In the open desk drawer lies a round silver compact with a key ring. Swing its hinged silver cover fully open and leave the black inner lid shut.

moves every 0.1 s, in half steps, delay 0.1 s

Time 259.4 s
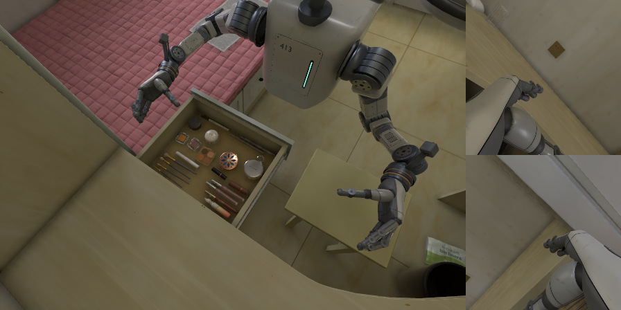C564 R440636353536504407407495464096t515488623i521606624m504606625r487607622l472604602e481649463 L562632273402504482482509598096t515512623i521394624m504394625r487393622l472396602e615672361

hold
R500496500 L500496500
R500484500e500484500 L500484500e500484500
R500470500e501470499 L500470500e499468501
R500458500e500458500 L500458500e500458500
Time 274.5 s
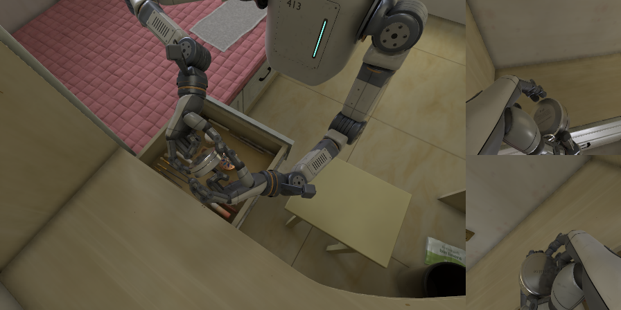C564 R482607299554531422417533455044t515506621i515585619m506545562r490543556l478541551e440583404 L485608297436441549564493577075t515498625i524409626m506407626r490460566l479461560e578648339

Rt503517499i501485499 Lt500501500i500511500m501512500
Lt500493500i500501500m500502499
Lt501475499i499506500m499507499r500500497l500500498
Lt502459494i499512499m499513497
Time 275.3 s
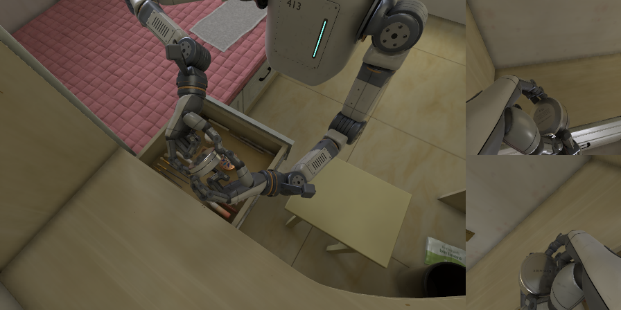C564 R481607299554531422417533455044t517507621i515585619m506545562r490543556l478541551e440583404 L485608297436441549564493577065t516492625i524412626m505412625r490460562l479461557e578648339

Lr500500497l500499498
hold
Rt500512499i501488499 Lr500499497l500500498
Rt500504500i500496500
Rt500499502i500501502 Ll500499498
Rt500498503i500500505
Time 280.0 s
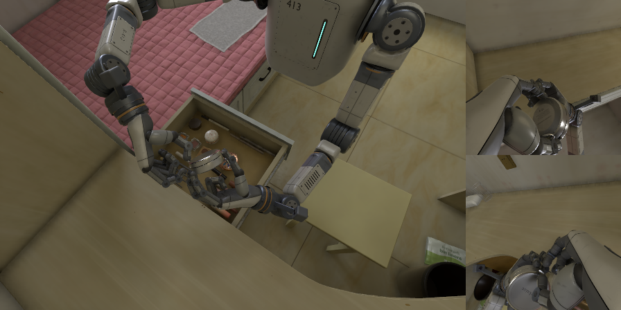C564 R475606295584552485466529411006t517532606i518562608m506543574r490540566l479539560e443580392 L485608297454441567579509561065t515492624i524413626m505412625r490457555l478458551e570643330

hold
hold
R501506501
R504510502
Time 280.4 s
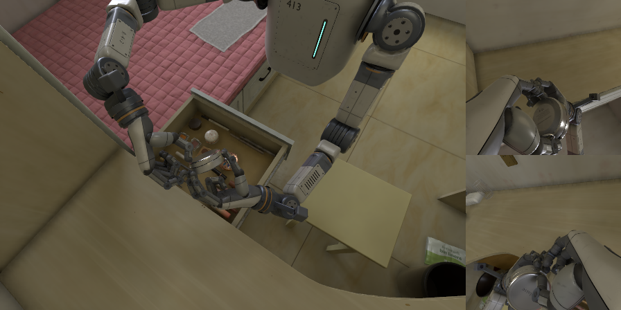C564 R476606295585551486467530410006t517532606i518562608m506543574r490540566l479539560e443580391 L485608297454441567579509561065t515492624i524413626m505412625r490457555l478458551e570643330

R506508503
R508506503
R510504505
R510504505
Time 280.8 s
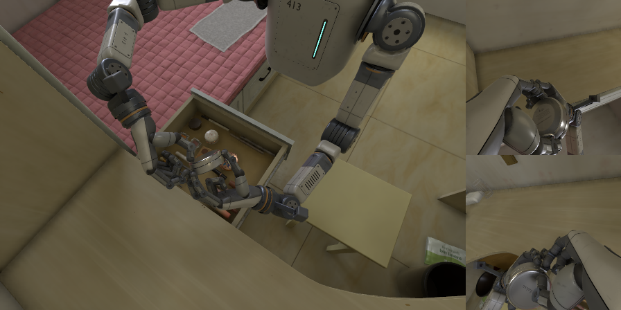C564 R477607295585551486467530410006t517532606i518562608m506543574r490540566l479539560e443580392 L485608296454441567578508561065t515492624i524413626m505412625r490457555l478458551e570643330

R508502506
R508502506
R507500504i500501501
R505500506
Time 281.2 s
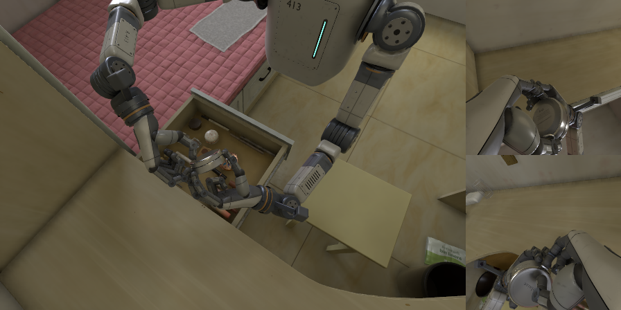C564 R478607296584551485467530411006t517532606i518562607m506543574r490540566l479539560e442580393 L485608297454441567579508561065t515493624i524413626m505413625r490457555l478458551e570643330

R504498507
R501496510
R501494510
R500494508i500498500
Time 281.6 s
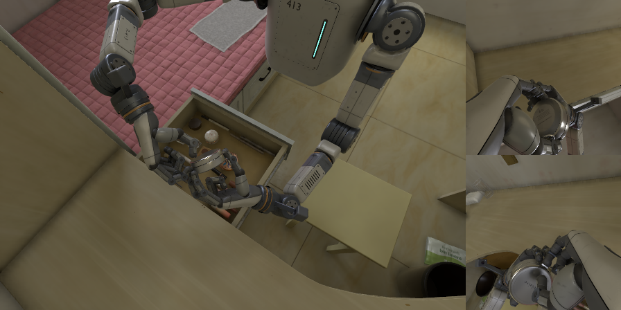C564 R478607298584552486467530411008t517532606i518565608m506543574r490540566l479539560e442580395 L485608297454441567579509561065t515493624i524414626m505413625r490457555l478458551e570643330

R500496506i500497499
Ri500496499
Ri500495498
Ri501494498
hold
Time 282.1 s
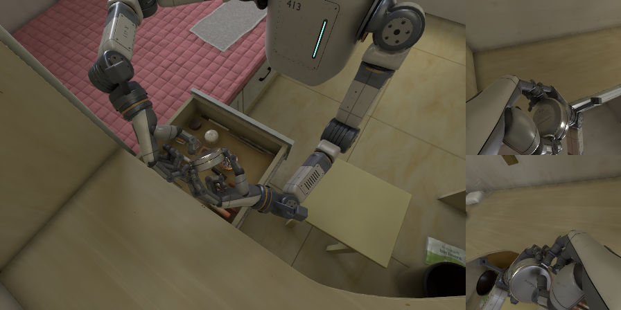C564 R477606298585551486467530411008t517531607i517565609m506543574r490540566l479539560e442580395 L485608297455441567579509561065t515493624i523414626m505413625r490457555l478458551e570643330

R503498506i501494498e500490506
R503496509i501494497
R501496507i501493497
hold
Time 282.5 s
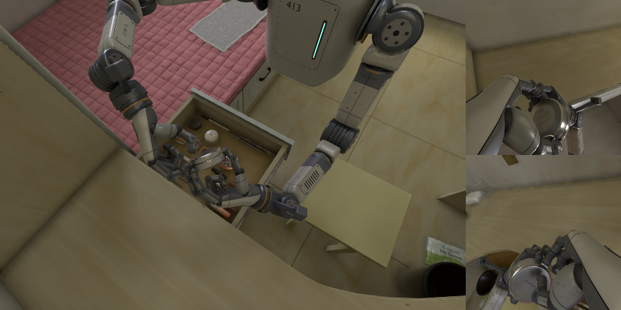C564 R477605299585551486467530411008t517532607i517565609m506543574r490540566l479539560e442579396 L485608298456441568579509560065t515494624i523414626m505413625r490457555l478458551e570644330

Ri501492496
R501498504
Ri501491496
R500496506i501491495
R498494507i502490495 Lt502459492i498518498m502519496
R498494507
hold
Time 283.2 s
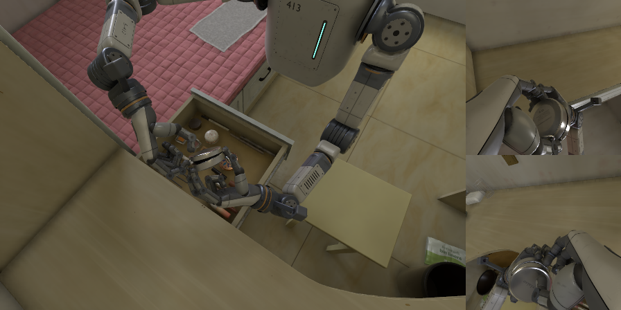C564 R477605300585551486467530411005t517532607i519559605m506543574r490540566l479539560e442578397 L485608297455441567579509560065t515494624i523414626m506413625r490457555l478458551e570644330

Ri500499500
Ri500500501
R503500503499500501500i499501501
R505500509496508504500i499502502
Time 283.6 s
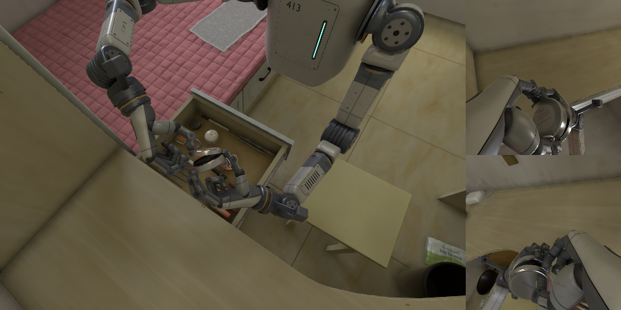C564 R477605300585551486467530411004t517531607i519557605m506543574r490540566l479539560e442578397 L485608297455441567579509561066t514494624i524414626m507413625r490457555l478458551e570644330

R511498515493516510500i499503502
R509494519493516510500i499503502
R508492520493514507500
R508494520494512505500i499502501 Lt504460493i498519498m499520496
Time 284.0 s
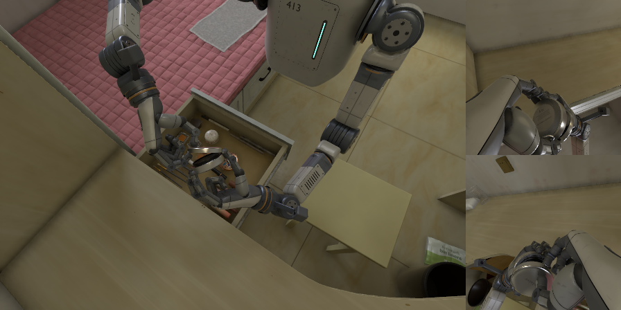C564 R478604303580555477458524413006t517531607i518560607m506543574r490540566l479539560e441576403 L485608297454441567579509561065t514493624i524414626m507412625r490457555l478458551e570644330

R511494517496508504500i500501500
R511496515496506504500i500501500
R508498512
R505498506
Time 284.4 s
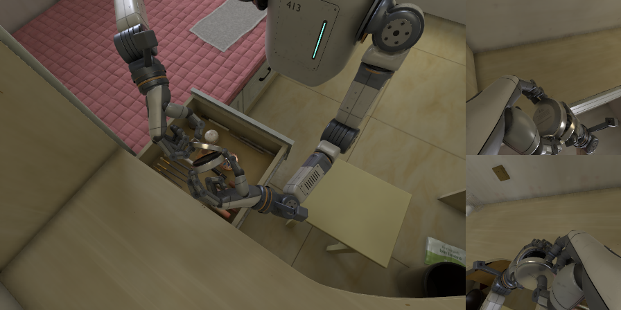C564 R480603306576557469451519415006t517532607i518562608m506543574r490540566l479539560e440573409 L485608297454441567579509561065t515493624i523414626m506413625r490457555l478458551e570644330

R501500501500500500500
hold
hold
Rt500505500i500495500
hold
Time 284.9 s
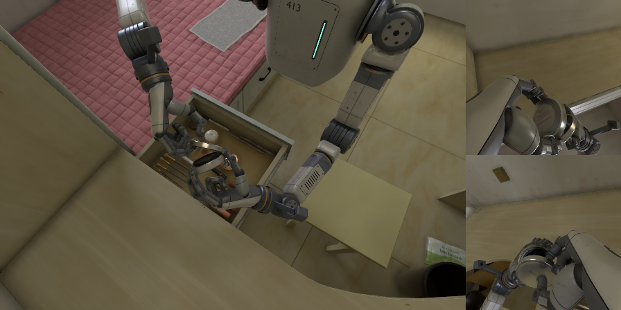C564 R480603307576557468450518415006t517532607i518562608m506543574r490540566l479539560e440573410 L485608297454441567579509561065t515493624i523414626m506413625r490457555l478458551e570644330

Ri500495500
Ri501495500
Ri500499500
Rt500497499i500499499 Lt504460492
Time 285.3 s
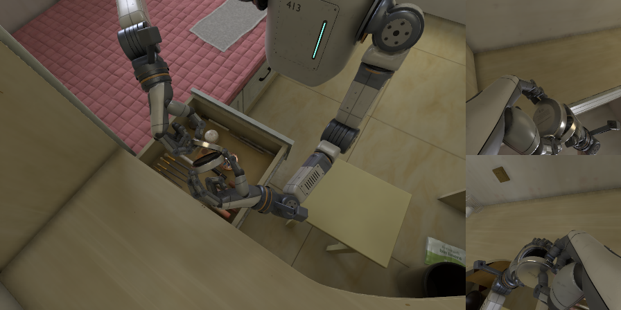C564 R480603307576557468450519415000t517537607i519557608m506543574r490540566l479539560e440573410 L485608297454441567579509561065t515493624i523414626m506413625r490457555l478458551e570644330

Rt501500499i501497498r500500499l500500499
Rt501506497i502492496m500500497r500500497l500500497
Rt501511495i502489494
Ri501491495m500500497r500500497l501500497
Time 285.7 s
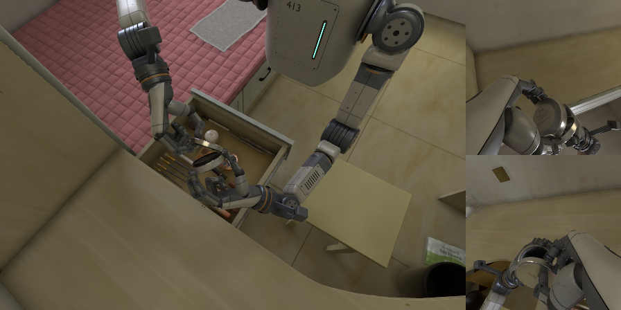C564 R480603307576557468450519415000t518537605i520553607m506543572r490540564l479539558e440573410 L485608297454441567579509561065t516493624i523413626m506412625r490457555l478458551e570644330

R500500500t501508496i501492496m500500497r500500497l501500498
Rt502509495i502491495m500500497r500500497l500500498
Rt501510495m500500497r500500497l500500498
Rt501511494i502490494m500500497r500500497l500500498
Rm500500497l500501498
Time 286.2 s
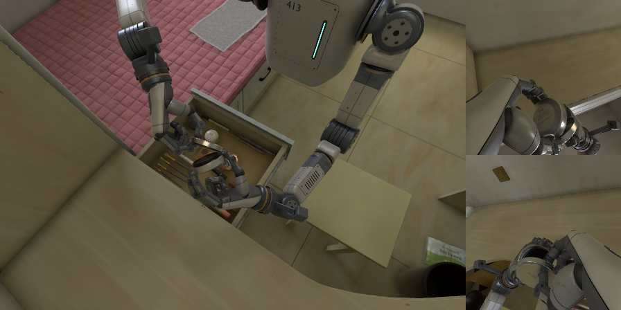C564 R480603307576557468451519415000t518537606i519553607m507543568r490540560l479540554e440573410 L485608296454441567579509561065t516493624i523413626m506412625r490457555l478458551e570644330

hold
Rm500500497r499501498l500501498
R503496497503500503500 L499498501504498504500
R504488493509500513500 L497496500511498512500
R506482489515498519500m500502499r500502499l500501499 L499496499515498516500
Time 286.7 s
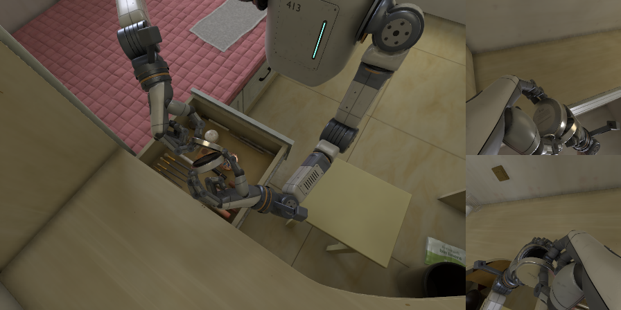C564 R480603307575559469450520416000t518537606i520552607m507544563r490541557l478541552e441573409 L485608296455439565578510562065t516493624i523413626m506412625r490457555l478458551e569644331

R507482488515496519500 L499494499516498518500
R507482488516496518500 L497494500518496519500e478496520
R507482488518498519500 L496494501518496519500
R507484488516498520500 L497494500518498519500e485496511
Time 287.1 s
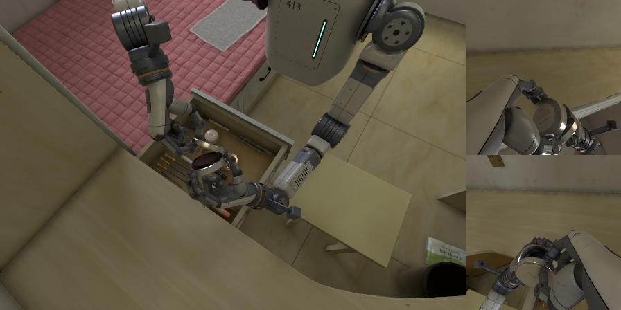C564 R481599305567572479449523417000t518537606i520553607m507545563r490542556l478542551e443566402 L485606295464426556575513565065t516493624i523413626m506412625r490457555l478458551e564644335

R509484486516496520500 L497494500518498519500
R509488489512496516500 L496494498512496513500e491500505
R506494495 L497496500507498507500t502460493
hold
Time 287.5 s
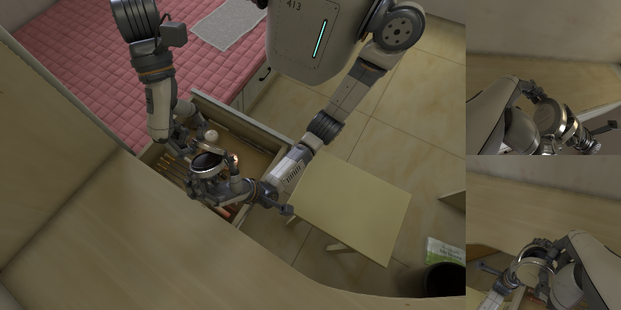C564 R482596303557581488448525418000t517537606i520553607m507545563r490542556l478542551e447559395 L485605295472416547572514568065t516493624i524413626m506412625r490457555l478458551e561643337

hold
hold
Lt500479499i499510500m500511499
Lt500500499i500500501m500501500
Lt500502500i500498500m500498500
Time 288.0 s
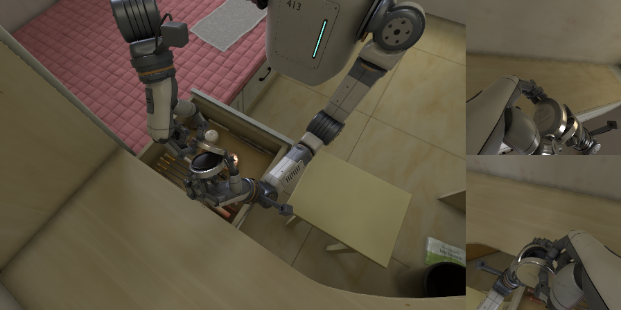C564 R482596303557581488448525418000t517537606i520553607m507545563r490542556l478542551e447558394 L485605295473416547572514568067t515494624i524413626m506412626r490457555l478458551e561643337

Lt501504500i500496500m500496500
Lt501511500i500490500m500490500r500501502l500501501
Lt500514499i499485499m500485499r500504504l501503503
R500498500 Lt499509500i500490499m500489499r500501505l500501504
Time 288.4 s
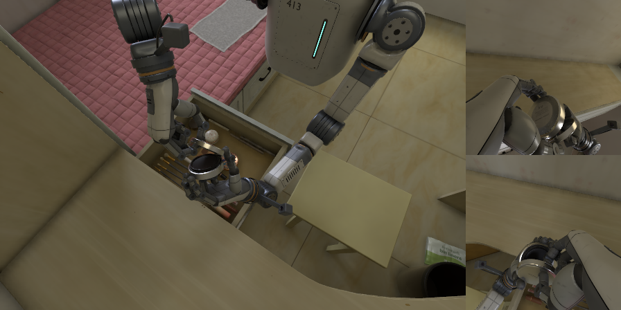C564 R482597303557581488448525418000t517538606i520552607m507545563r490542556l478542551e447558394 L485605295473416547572514568084t516503624i524404626m506404626r490457556l478459551e561643337

Lt499502500i500499499m500499499r500501503l501501503
Lt500497501i500503500r500500506l501500505
hold
R501492507497504503500 L500502500r500500504l500500504
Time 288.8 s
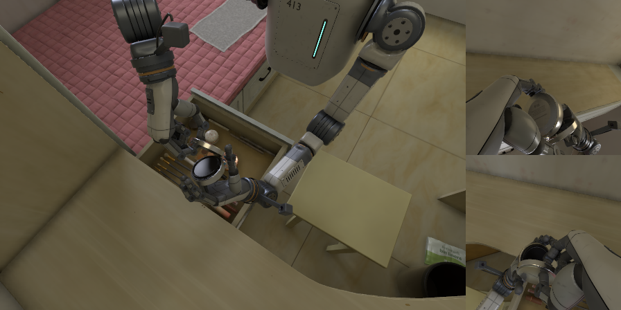C564 R482597303557581488448525418000t517538606i520552607m507545563r490542556l478542551e447558394 L485605295473416547572514568093t515507624i524400625m506399625r490460563l479461557e561643337

R499480520491508508500 L501504499r500500502l500500502
R499472525487510512500 L504504499m501500501e509500492
R502476523485512514500 L507504496e513500488
R505482520487512512500 L507504493
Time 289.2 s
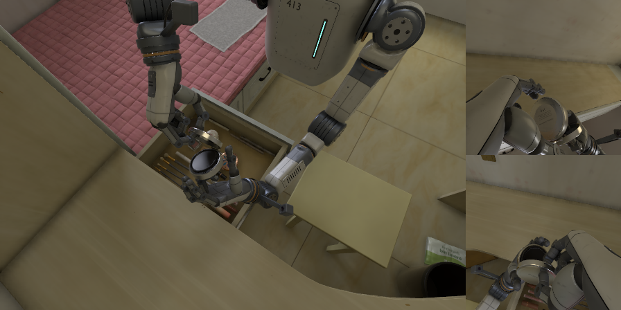C564 R482592306551584479442515420000t517538606i520552607m507545563r490542556l478542551e447556399 L485605295473416547572514568092t515506625i524400625m506399625r490460566l478461560e562643336

R505484520485512511500 L509504492
R504486519484512512500 L512504492
R505488517485512514500 L516506491
R507490516487512512500t503511494 L519506488
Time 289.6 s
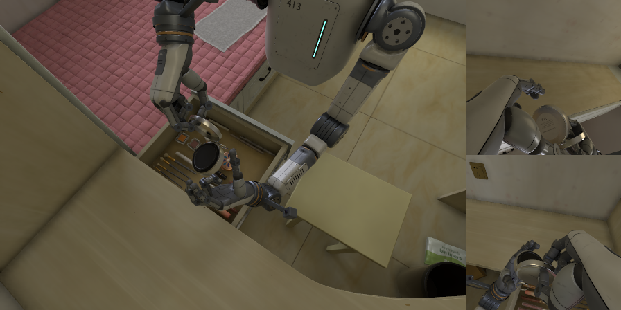C564 R483589310540585465434500425000t517538606i520552607m507545563r490542556l478542551e447553405 L488606293472416547572514568092t515506625i524400625m507399626r490460566l478461560e563643335

R507490516487512512500 L520504487
R507490516485512514500 L520504484
R507492516485512514500 L523504484
R505494511490510510500e508484503 L520504487
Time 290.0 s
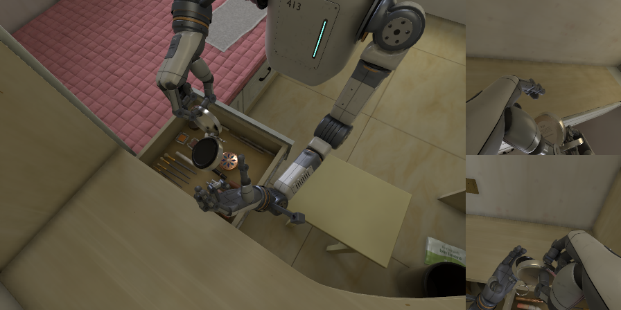C564 R484587313528584453428486432000t517538606i520552607m507545563r490542556l478542551e448551408 L492607290472416547572514568092t515506625i524400625m507399626r490460566l478461560e566644334

L510502493
R501500501
R500502500500500500500
hold
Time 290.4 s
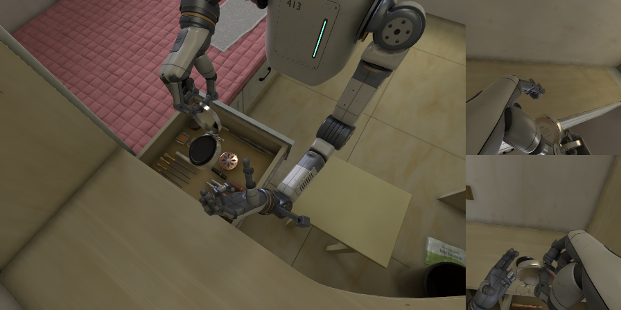C564 R484587314524583449426481435000t517538606i520552607m507545563r490542556l478542551e449549409 L494608288472416547572514568092t515506625i524400625m507399626r490460566l478461560e567643333

hold
R496498501508496509500 L538498479495496491500
R492498500518490516500 L578498457489492480500
R493502501521488519500 L598500450487488474500e591504483
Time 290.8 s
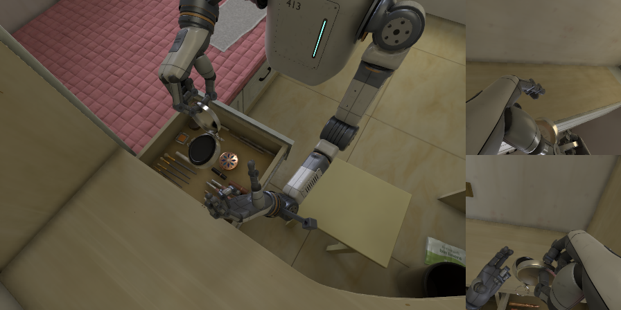C564 R483587314521586453428481433000t517538606i520552607m507545563r490542556l478542551e449549408 L499608285468419549571513569092t515506625i524400625m507399626r490460566l478461560e570644332

R496510504521490519500 L594498454485488473500e574502491
R501518507521490519500 L589498458483486473500e562498496
R508526509521490519500 L583498463483486473500e555494495
R519542518521490519500 L576498467484486471500
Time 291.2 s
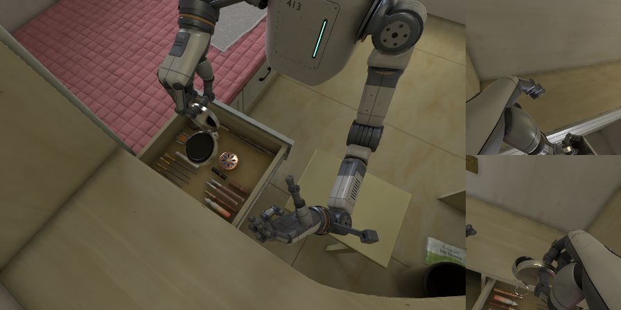C564 R482590316511594469437482424000t517538606i520552607m507545563r490542556l478542551e451546406 L518608276447434553566506575092t515506625i524400625m507399626r490460566l478461560e587644330

R532558522521490516500 L569498471485488473500
R543568525518492513500 L565498475485488473500
R549574529512494510500 L563498477484486471500
R553576530508494509500e522492447 L559498481484486471500
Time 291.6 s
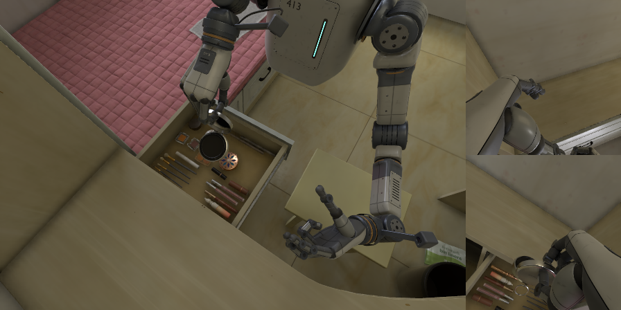C564 R489603321502598483444486418000t517538606i520552607m507545563r490542556l478542551e454544399 L533608270429454553559501580092t515506625i524400625m507399626r490460566l478461560e601641328

R551578529505496506500e528496439 L554498482484488471500
R550578527506498503500 L552498482484488471500
R546580526506498503500 L549498485484486474500
R543582523506498503500 L546498487484486474500
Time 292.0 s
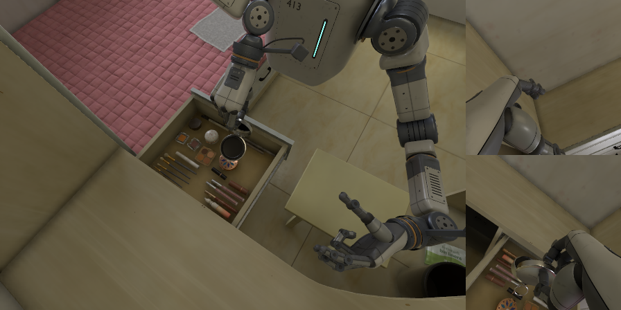C564 R500620328498599487447488416000t517538606i520552607m507545563r490542556l478542551e460543385 L544609266416477549551499586092t515506625i524400625m507399626r490460566l478461560e614634327

R540586523506498503500 L546498490484488471500
R536588521e523576416 L543498490484488471500
R532588519501498501500e512608425 L538498491485488473500
R529588517501500501500e518606437 L523498495492492483500
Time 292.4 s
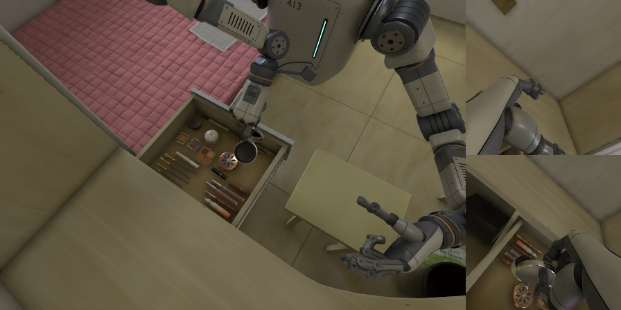C564 R508639333496599490448489415000t517538606i520552607m507545563r490542556l478542551e466554367 L553610264409502542542500591092t515506625i524400625m507399626r490460566l478461560e624627328

R526586516501500501500
R521578513
R517568509e519570477
R511552506e503568492 L500500500
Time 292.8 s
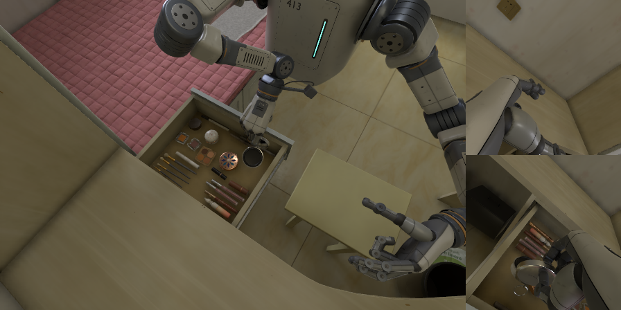C564 R514657336495599491449489415000t517538606i520552607m507545563r490542556l478542551e472574355 L555610263408507539540499592092t515506625i524400625m507399626r490460566l478461560e628624329

R508542506e503552497 Le500500500
R503522503
hold
hold
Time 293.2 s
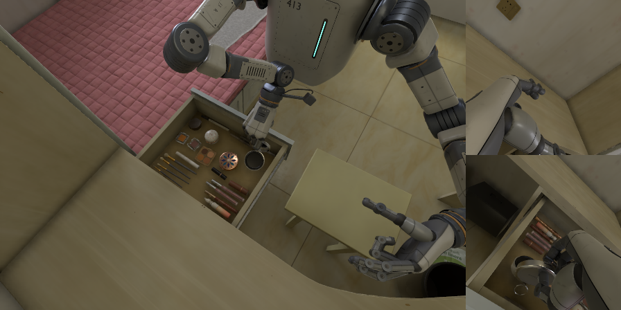C564 R515664337495599491449489415000t517538606i520552607m507545563r490542556l478542551e473585354 L555610263408507540540500592092t515506625i524400625m507399626r490460566l478461560e628624329

R500512500499500501500e496524504
R500526500497500503500e496546507
R497532500496500504500e496548507
R499528499493500504500e501540504
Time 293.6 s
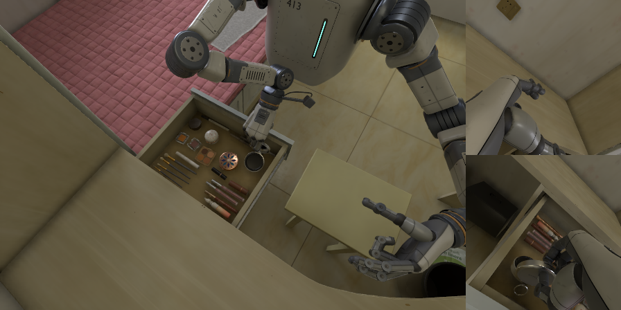C564 R515668337493599489449488415000t517538606i520552607m507545563r490542556l478542551e473590354 L555610263408507540540500592092t515506625i524400625m507399626r490460566l478461560e628624329

R496522493493500504500e501530504
R493518490493500504500e498526507
R491514487494500503500
R491512484494500503500
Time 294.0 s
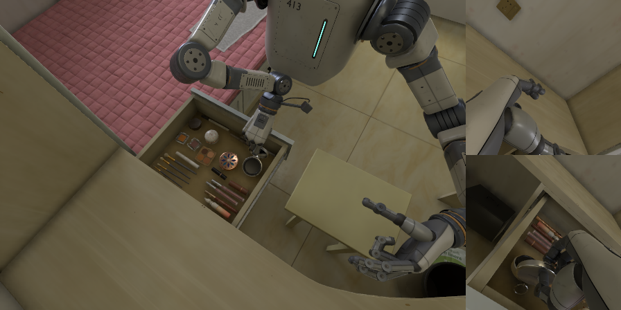C564 R514672335491598484450482416000t517538606i520552607m507545563r490542556l478542551e473597356 L555610263408507540540500592092t515506625i524400625m507399626r490460566l478461560e628625329

R492514486
R495514489499500501500
R496514493
R497514494
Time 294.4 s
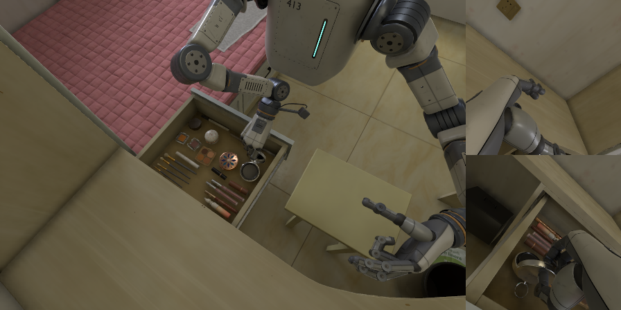C564 R512675332489598482450479416000t517538606i520552607m507545563r490542556l478542551e473598356 L555610263408507540540500592092t515506625i524400625m507399626r490460566l478461560e628624329

R497512497
R499508499
R500506500
hold
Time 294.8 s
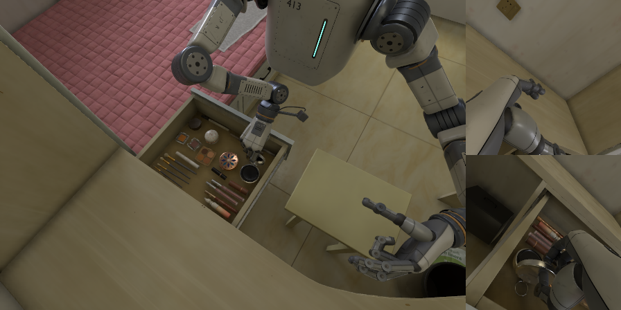C564 R512678332489598482450479416000t518538606i520552607m507545563r490542556l478542551e473599356 L555610263408507540540500592092t515506625i524400625m507399626r490460566l478461560e628624329

hold
Rt504511494
hold
hold
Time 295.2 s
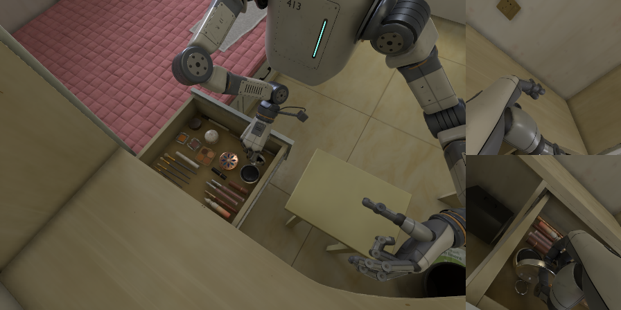C564 R512678332489598482450479416000t518538606i520552607m507545563r490542556l478542551e473600356 L555610263408507540540500592092t515506625i524400625m507399626r490460566l478461560e628624329

R500502500t501506497i500495497
Rt499500500i500499500
Rt499498500i500502500
Rt500495501i500504500
